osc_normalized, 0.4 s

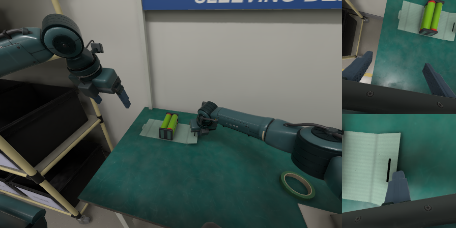R 637 9 793, 41 8 -91, 32 -94 6, 0. L 435 300 1048, 38 1 -92, 0 -100 -1, 96. Base. Head 15 36. Camera 114 22 1275, 78 20 -59, 25 -97 0

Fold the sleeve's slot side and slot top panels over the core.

[0.001, -0.053, -0.003, 0.000, 0.000, 0.000, 1.00, 0.000, 0.000, 0.000, 0.000, 0.000, 0.000, -0.74, 0.000, 0.000, 0.000, 0.000, 0.000]
